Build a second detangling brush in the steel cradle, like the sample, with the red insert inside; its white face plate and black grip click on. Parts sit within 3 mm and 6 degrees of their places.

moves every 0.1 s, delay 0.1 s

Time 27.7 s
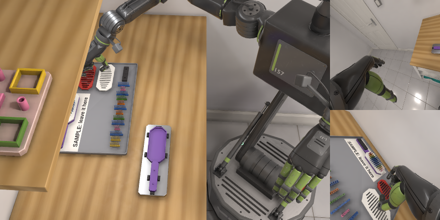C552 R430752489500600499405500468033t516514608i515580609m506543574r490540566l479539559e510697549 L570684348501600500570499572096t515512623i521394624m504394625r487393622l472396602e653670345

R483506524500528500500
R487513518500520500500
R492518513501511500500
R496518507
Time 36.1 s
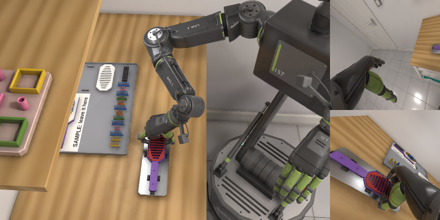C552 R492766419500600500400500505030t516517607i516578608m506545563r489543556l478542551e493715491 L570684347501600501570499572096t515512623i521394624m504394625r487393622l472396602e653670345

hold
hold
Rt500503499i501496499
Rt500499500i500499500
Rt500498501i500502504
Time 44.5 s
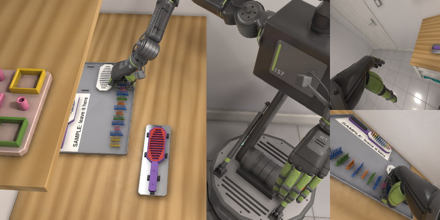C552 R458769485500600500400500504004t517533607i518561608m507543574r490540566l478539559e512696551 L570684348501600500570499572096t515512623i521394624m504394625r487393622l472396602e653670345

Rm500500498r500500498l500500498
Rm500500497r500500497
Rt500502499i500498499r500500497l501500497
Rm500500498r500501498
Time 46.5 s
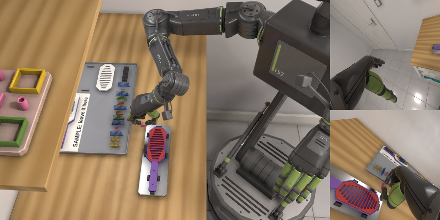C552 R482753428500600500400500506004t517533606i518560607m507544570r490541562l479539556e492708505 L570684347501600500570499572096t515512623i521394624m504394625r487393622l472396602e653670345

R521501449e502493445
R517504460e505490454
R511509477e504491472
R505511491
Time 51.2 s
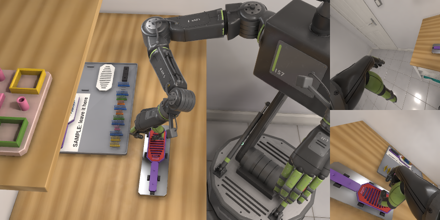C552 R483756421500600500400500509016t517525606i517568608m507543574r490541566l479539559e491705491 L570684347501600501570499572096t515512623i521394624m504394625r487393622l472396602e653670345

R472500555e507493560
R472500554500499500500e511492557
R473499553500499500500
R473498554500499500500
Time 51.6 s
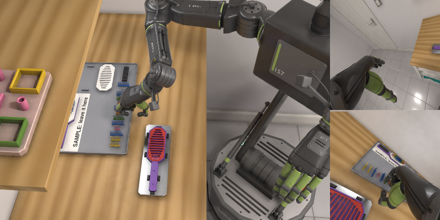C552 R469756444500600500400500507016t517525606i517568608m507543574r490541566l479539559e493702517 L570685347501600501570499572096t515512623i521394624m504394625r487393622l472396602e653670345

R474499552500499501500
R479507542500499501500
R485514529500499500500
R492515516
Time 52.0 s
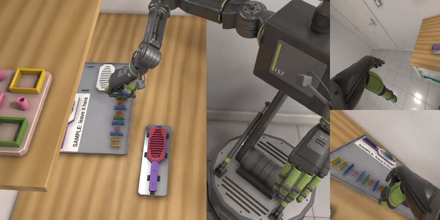C552 R458758465500600500400500505016t517525606i517568608m507543574r490541566l479539559e501700537 L570684348501600500570499572096t515512623i521394624m504394625r487393622l472396602e653670345

R498513506
R501507501
R501501500
hold
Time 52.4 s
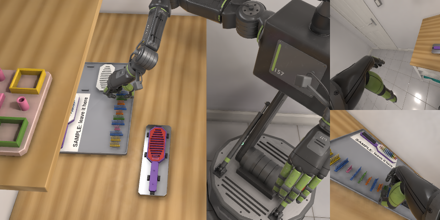C552 R457763467500600500400500505016t517525606i517568608m507543574r490541566l479539559e503700540 L570684347501600500570499572096t515512623i521394624m504394625r487393622l472396602e653670345

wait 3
R502498499
hold
R501498499
hold
hold
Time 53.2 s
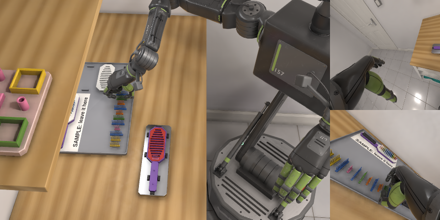C552 R457763467500600500400500505016t517525606i517568608m507543574r490541566l479539559e503700539 L570684347501600500570499572096t515512623i521394624m504394625r487393622l472396602e653670345

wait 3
R501505501
R501511501
R501512500
R501510500
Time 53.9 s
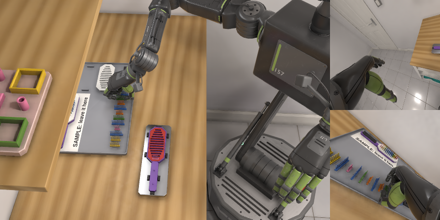C552 R457766467500600500400500505016t517525606i517568608m507543574r490541566l479539559e503701539 L570684347501600500570499572096t515512623i521394624m504394625r487393622l472396602e653670345

hold
hold
hold
Rt501505500i501495500
R501499500
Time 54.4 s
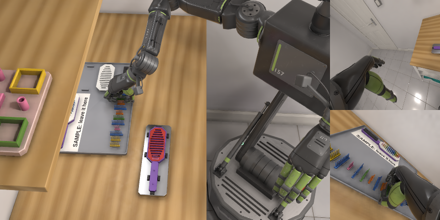C552 R457769467500600500400500505016t517525606i517568608m507543574r490541566l479539559e502701539 L570684347501600500570499572096t515512623i521394624m504394625r487393622l472396602e653670345

Ri500495500
Rt500502500i500495500
Rt499499499i500499499
Ri500499499m500500498r500500498l500500498
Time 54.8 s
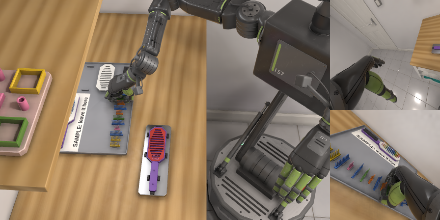C552 R457769467500600500400500505010t518529607i518563608m507543574r490541566l479539559e502701538 L570684347501600500570499572096t515512623i521394624m504394625r487393622l472396602e653670345

Rt500501499i500498499m500500497r500500497
Rt500503500l500500497
Rm500500498r500500498
Rm500500498
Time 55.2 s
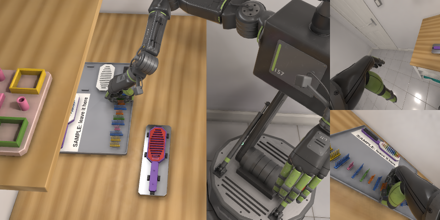C552 R457769467500600500400500505010t517528606i518563608m507543571r490541563l478539557e502701538 L570684347501600500570499572096t515512623i521394624m504394625r487393622l472396602e653670345

Rt500501499
R501494501t501501499
R501485501
R503473496
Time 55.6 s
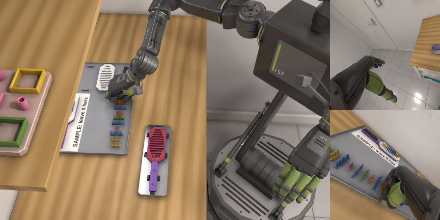C552 R457768467500600500400500505009t517529606i518563608m507543569r490540562l478539556e502701539 L570684347501600500570499572096t515512623i521394624m504394625r487393622l472396602e653670345

R507463489
R515467476
R523482460e482498469
R528493449500501500500
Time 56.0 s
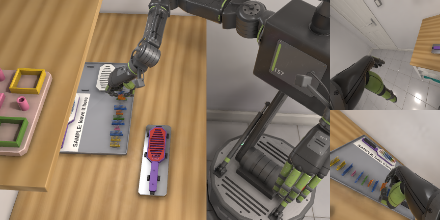C552 R460755462500600500400500505009t518529606i518563608m507543569r490540562l478539556e501700536 L570684348501600500570499572096t515512623i521394624m504394625r487393622l472396602e653670345

R530497446
R530499447500501500500
R530499447500501500500
R531499447500501500500e491505440
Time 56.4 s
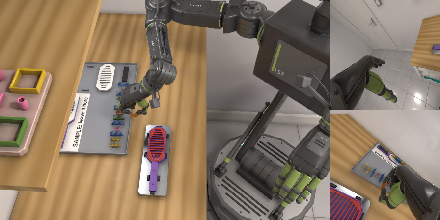C552 R473754439500600500400500506009t518529606i518563608m507543569r490540562l478539556e493702515 L570684347501600500570499572096t515512623i521394624m504394625r487393622l472396602e653670345

R530499448500501500500e496503440
R527499452e501504444
R524501459e504504453
R517505471e505504466
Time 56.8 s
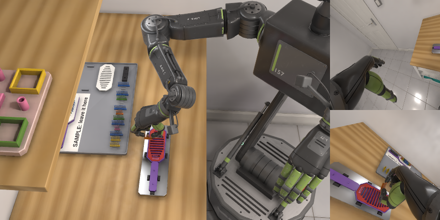C552 R486754416500600500400500508009t518529606i518563608m507543569r490540562l478539556e491704489 L570684347501600500570499572096t515512623i521394624m504394625r487393622l472396602e653670345

R509509486
R503509496499501500500
Rt499500500i501497499r500501499
hold
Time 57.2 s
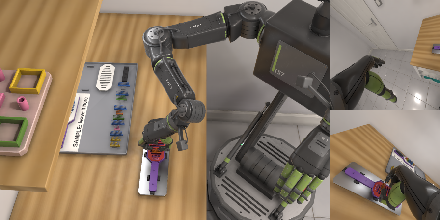C552 R491757408500600500400500508009t518529606i518563608m507543569r490540562l478539556e493706480 L570684347501600501570499572096t515512623i521394624m504394625r487393622l472396602e653670345

hold
hold
hold
hold
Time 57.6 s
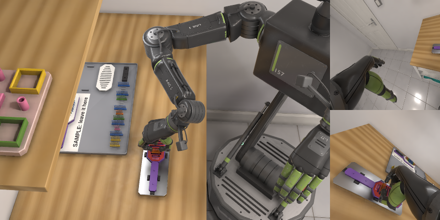C552 R491757408500600500400500508010t517529606i518563608m507543569r490541561l478539556e493706480 L570684347501600501570499572096t515512623i521394624m504394625r487393622l472396602e653670345

R500500502
hold
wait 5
R500504501
R501510501
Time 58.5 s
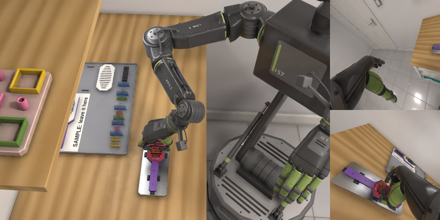C552 R491758408500600500400500508010t517529606i518563608m507543569r490541561l478539556e493706480 L570684347501600501570499572096t515512623i521394624m504394625r487393622l472396602e653670345

R501512501
R500510500
R500507500
R501504501
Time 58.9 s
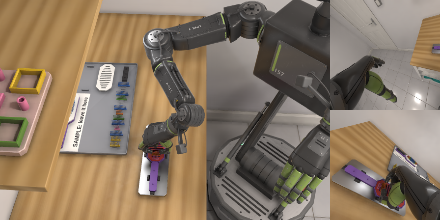C552 R491762408500600500400500508010t517529606i518563608m507543569r490541561l478539556e493709480 L570684347501600501570499572096t515512623i521394624m504394625r487393622l472396602e653670345

R501502501
hold
hold
hold
R501494501
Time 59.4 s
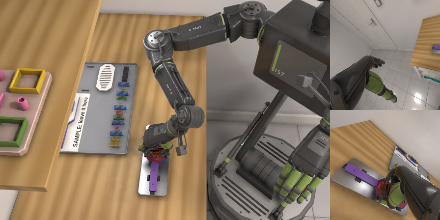C552 R491764408500600499400500508010t517529606i518563608m507543569r490541561l478539556e493709480 L570684347501600501570499572096t515512623i521394624m504394625r487393622l472396602e653670345

R501490501
R500492501
hold
hold
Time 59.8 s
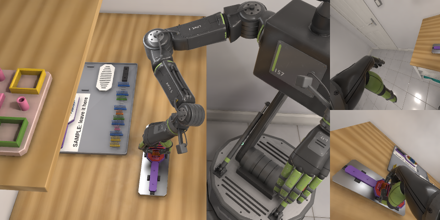C552 R491761408500600500400500508010t517529606i518563608m507543569r490541561l478539556e493708480 L570684347501600501570499572096t515512623i521394624m504394625r487393622l472396602e653670345

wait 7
R500502500501500500500
R500506500
R500506500
R500504501
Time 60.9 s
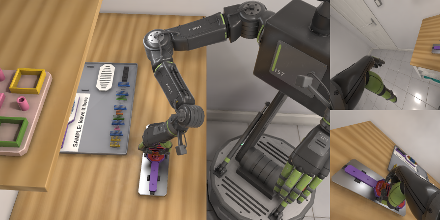C552 R491763408500600501400500508010t517529606i518563608m507543569r490541561l478539556e493709479 L570684347501600501570499572096t515512623i521394624m504394625r487393622l472396602e653670345

R501502501
hold
hold
hold
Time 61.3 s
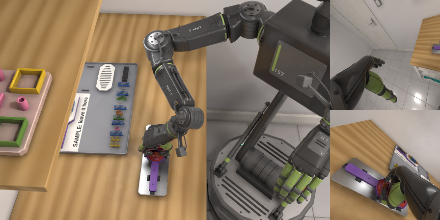C552 R491764408500600501400500508010t517529606i518563608m507543569r490541561l478539556e493710479 L570684347501600501570499572096t515512623i521394624m504394625r487393622l472396602e653670345

Rt501501500i500499500
Rt500500499i500499500
Rt500498500i500502500
Rt499495500i500504500
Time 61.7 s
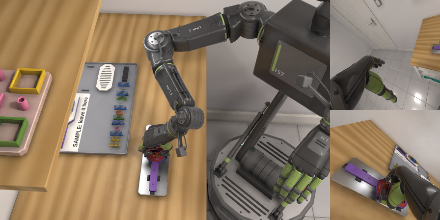C552 R491764408500600501400500508010t518528606i518563608m507543569r490541561l478539556e493710479 L570684347501600501570499572096t515512623i521394624m504394625r487393622l472396602e653670345

Rt499492500i499509499m500500501r500500501l500500501
Rt499495500m500500503r500500502l500500502
R500499501m500500504
Ri499501500r500500502l501500502
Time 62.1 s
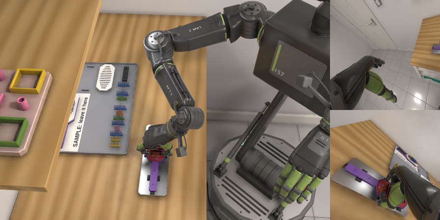C552 R491764408500600500400500508022t517521606i517572607m507543571r490541563l478539557e493710479 L570684347501600501570499572096t515512623i521394624m504394625r487393622l472396602e653670345

hold
Rm499500501r500500502
R500494501r500499501l500500501
R501485501r500499501
R494479505e497487506
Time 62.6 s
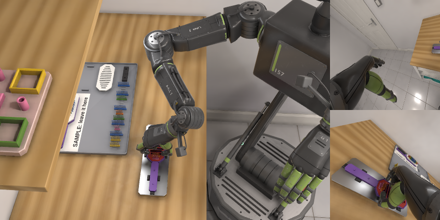C552 R491764408500600500400500508022t516521606i517572607m506543574r490541565l479539559e493709479 L570684347501600501570499572096t515512623i521394624m504394625r487393622l472396602e653670345

R480479512500499500500e495485517
R466485520e495490526
R455493526500499500500e496494533
R450497529499498500500e497493536
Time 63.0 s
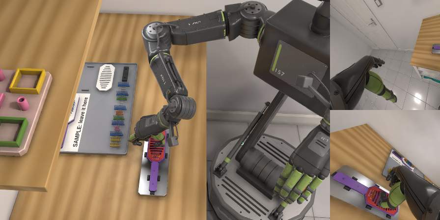C552 R482756412500600501400500508022t516521606i517572607m506543574r490540566l479539560e491704486 L571684347501600501570499572096t515512623i521394624m504394625r487393622l472396602e653670345

R450499529
R457504526500499500500
R468511519
R480516512
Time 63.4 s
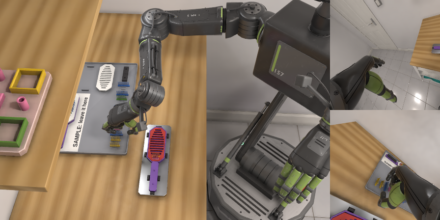C552 R461756424501600500400500505022t516521606i517572607m506543574r490540566l479539560e491703500 L570684347501600500570499572096t515512623i521394624m504394625r487393622l472396602e653670345

R492515505
R499509501
R501504501
hold
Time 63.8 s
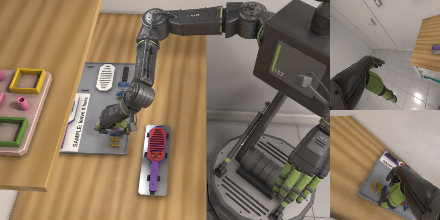C552 R455763427500600500400500505022t516521606i517572607m506543574r490540566l479539560e491705502 L570684347501600500570499572096t515512623i521394624m504394625r487393622l472396602e653670345

hold
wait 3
R501498499
hold
hold
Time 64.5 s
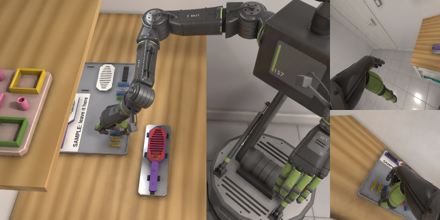C552 R455763427500600500400500505022t516521606i517572607m506543574r490540566l479539560e491705502 L570684347501600500570499572096t515512623i521394624m504394625r487393622l472396602e653670345

hold
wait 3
R502506501500499500500
R502512501
R502512501
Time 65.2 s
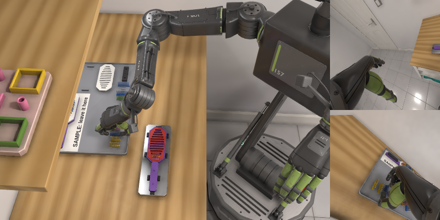C552 R455765427500600500400500504022t516521606i517572607m506543574r490540566l479539560e491706502 L570684347501600500570499572096t515512623i521394624m504394625r487393622l472396602e653670345

R501510500
R501505500
hold
hold
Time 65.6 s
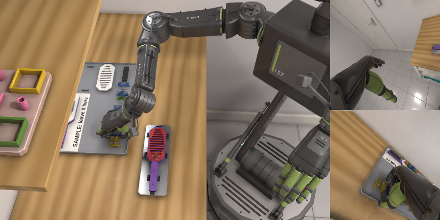C552 R455769427500600500400500504022t516521606i517572607m506543574r490540566l479539560e491708502 L570684347501600500570499572096t515512623i521394624m504394625r487393622l472396602e653670345

R501499501
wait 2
Rt501505500i501495500
hold
Ri501495500
Rt500502500i500495500
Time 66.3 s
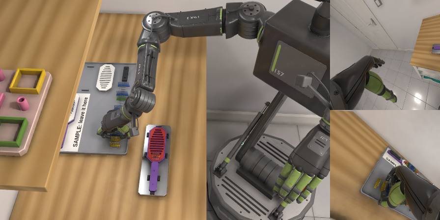C552 R455769427500600500400500504016t517525607i517568608m506543574r490540566l479539560e491708502 L570684347501600500570499572096t515512623i521394624m504394625r487393622l472396602e653670345

Rt500499499i500499499
Rm500500498r500500498l500500498
Rt500502499i500498499m501500497r500500497
Rl500500497
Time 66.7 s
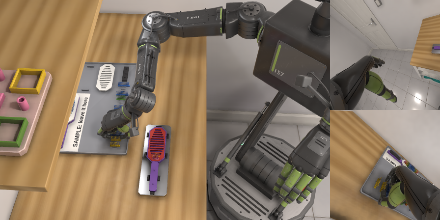C552 R455769427500600500400500504016t517524606i517567607m506543573r490540565l479539559e491708502 L570684347501600500570499572096t515512623i521394624m504394625r487393622l472396602e653670345

Rm500500497r499501498
hold
Rl501501499
R501494500
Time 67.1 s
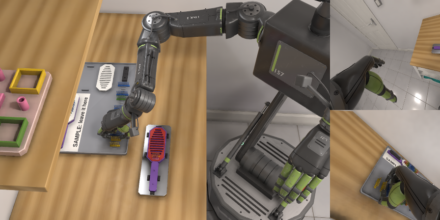C552 R455769427500600500400500504015t517526606i517567608m506543569r490541562l478539556e491708502 L570684347501600500570499572096t515512623i521394624m504394625r487393622l472396602e653670345

R501485500
R504474499e499488501
R510464496e498483498
R523467490
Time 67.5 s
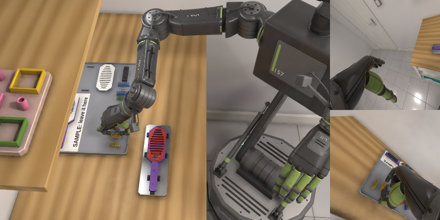C552 R456761426500600500400500504014t517526606i517567608m506543569r490541562l479540556e491705502 L570684347501600500570499572096t515512623i521394624m504394625r487393622l472396602e653670345

R540481482
R551491475500501500500
R554498474
R550500476
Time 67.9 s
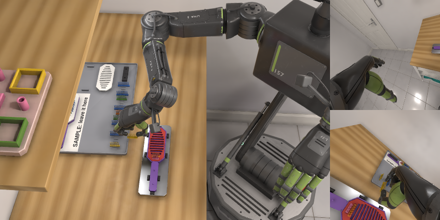C552 R474753418500600500400500505014t517526606i517567608m506543569r490541562l479540556e490702496 L570684347501600500570499572096t515512623i521394624m504394625r487393622l472396602e653670345

R542502480e503502471
R530505487
R516509494
R506510498
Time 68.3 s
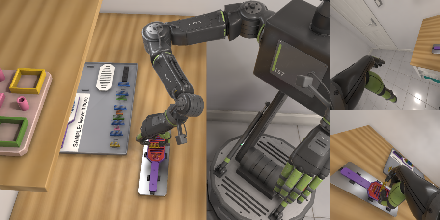C552 R491755411500600500400500505014t517526606i517567608m506543569r490541562l479540556e492704483 L570684347501600501570499572096t515512623i521394624m504394625r487393622l472396602e653669345

hold
hold
hold
hold
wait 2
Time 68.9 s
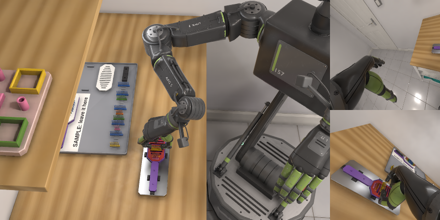C552 R491757410500600500400500505014t517526606i517567608m506543569r490541562l479540556e492706482 L570684347501600501570499572096t515512623i521394624m504394625r487393622l472396602e653670345

hold
hold
R500499502
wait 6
R500505501
R500511501500501500500
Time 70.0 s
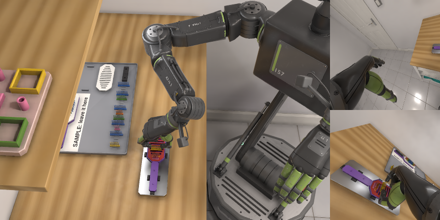C552 R491757411500600500400500505014t517526606i517567608m506543569r490541562l479540556e492706483 L570684347501600501570499572096t515512623i521394624m504394625r487393622l472396602e653670345

R501513501
R501510500
R500507500
R500505501
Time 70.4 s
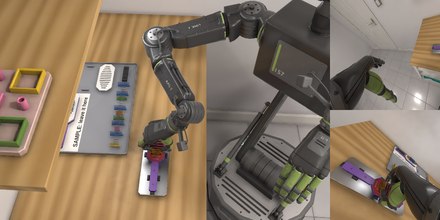C552 R491762410500600500400500506014t517526606i517567608m506543569r490541562l479540556e493708482 L570684347501600501570499572096t515512623i521394624m504394625r487393622l472396602e653670345

hold
R500500501
hold
hold
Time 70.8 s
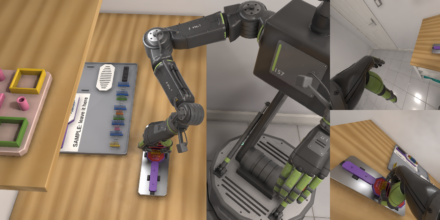C552 R491764411500600500400500506014t517526606i517567608m506543569r490541562l479540556e493709482 L570684347501600501570499572096t515512623i521394624m504394625r487393622l472396602e653670345

Rt499500500
Rt499500500i500499500
Rt500499500i500501500
Rt500497500i499503500
Rt500495500i499505499
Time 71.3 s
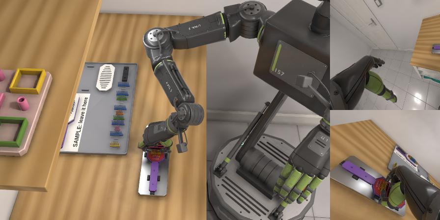C552 R491764410500600500400500506015t517525606i517567608m506543569r490541562l479540556e493709482 L570684347501600501570499572096t515512623i521394624m504394625r487393622l472396602e653670345

Rt499493500i499507500m500500502r500500502l500500502
Rt499496500m500500504
Rt500498500r500500502
Rm500500503r500500502l500500501
